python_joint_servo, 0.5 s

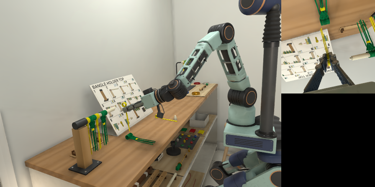R joints -55 21 5 113 -95 55 128, 514 374 148, 93 0 -38, 0 100 -1, 11. Torso joints 170. Base. Camera -22 1160 423, 49 -85 -21, -87 -49 -8
arm.servo_j([-0.952, 0.362, 0.093, 1.968, -1.654, 0.953, 2.231])
arm.gripper.move(0.011)
torso.move(0.170)
base.move(0.000, 0.000, 0.000)

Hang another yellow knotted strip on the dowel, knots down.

arm.servo_j([-1.021, 0.494, 0.086, 1.894, -1.781, 1.107, 2.372])
arm.gripper.move(0.000)
